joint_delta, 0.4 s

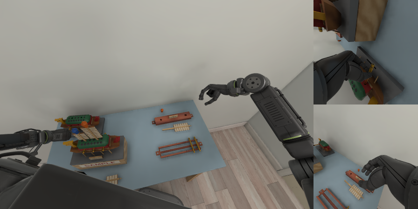R joints 48 34 -42 85 84 -69 0, 550 -98 327, -32 38 -87, 77 64 0, 22, tips 13 22 104, 20 57 106, 5 57 105, -8 33 56, -18 33 50. L joints 0 80 -63 65 20 29 -17, 306 607 86, 48 44 -76, -35 89 30, 0, tips 14 -32 105, 14 -47 105, 5 -38 53, -8 -36 47, -19 -35 43. Torso joints 925. Base. Head 15 52. Camera 126 21 787, 59 15 -79, 25 -97 0

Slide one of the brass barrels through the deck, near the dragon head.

R500500500500500500500499t500500500i500501500r500500500l500500500 L521493492485472503527500t501490497i501509497m500501500r500500500l500500501 B500500500
